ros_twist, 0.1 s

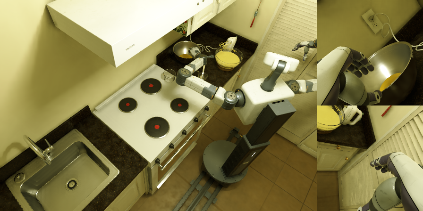R 305 -445 1277, 0 0 -100, 100 0 0, 96, tips 15 -12 123, 21 106 124, 4 106 125, -13 107 122, -28 104 102. L 726 199 1069, 56 1 -83, -83 -1 -56, 42, tips 15 -19 124, 21 -76 125, 4 -76 125, -12 -77 122, -27 -78 109. Base. Camera -620 885 2268, 58 -16 -80, -25 -97 1

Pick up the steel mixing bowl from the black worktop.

right_twist: {linear: {x: 0.000, y: 0.000, z: 0.000}, angular: {x: 0.00, y: 0.00, z: 0.00}}
right_gripper: {position: 0.096}
right_thumb: {thumb_x: 0.000, thumb_y: 0.000, thumb_z: 0.000}
right_index: {index_x: 0.000, index_y: 0.000, index_z: 0.000}
right_middle: {middle_x: 0.000, middle_y: 0.000, middle_z: 0.000}
right_ring: {ring_x: 0.000, ring_y: 0.000, ring_z: 0.000}
right_little: {little_x: 0.000, little_y: 0.000, little_z: 0.000}
left_twist: {linear: {x: 0.028, y: 0.002, z: -0.113}, angular: {x: 0.00, y: 0.00, z: 0.00}}
left_gripper: {position: 0.020}
left_thumb: {thumb_x: 0.000, thumb_y: 0.016, thumb_z: 0.004}
left_index: {index_x: 0.000, index_y: 0.000, index_z: 0.000}
left_middle: {middle_x: 0.000, middle_y: 0.000, middle_z: 0.000}
left_ring: {ring_x: 0.000, ring_y: 0.013, ring_z: 0.000}
left_little: {little_x: 0.000, little_y: 0.015, little_z: 0.000}
cmd_vel: {linear: {x: 0.000, y: 0.000}, angular: {z: 0.00}}
